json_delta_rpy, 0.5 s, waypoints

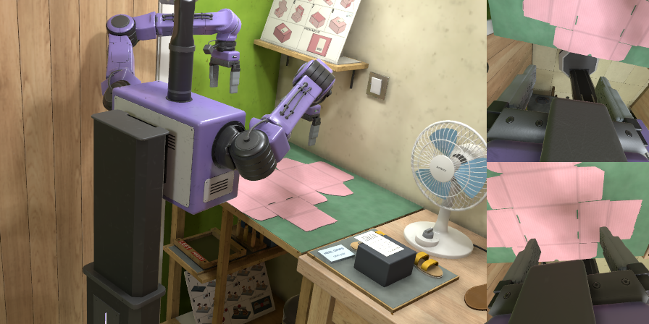R 595 -27 217, 0 3 -100, -8 -100 -3, 94. L 466 220 346, -2 -6 -100, -13 -99 7, 94. Base. Camera -941 -1041 864, 72 58 -38, 66 -75 10

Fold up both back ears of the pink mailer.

{"right": {"position": {"x": 27.6, "y": -73.7, "z": -96.9}, "rotation": {"roll": 1.7, "pitch": -0.6, "yaw": -4.4}}, "left": {"position": {"x": 102.8, "y": -25.2, "z": -116.2}, "rotation": {"roll": 0.1, "pitch": -0.1, "yaw": 1.0}}, "base": {"forward": -0.1, "left": 0.0, "turn_left": 0.0}}
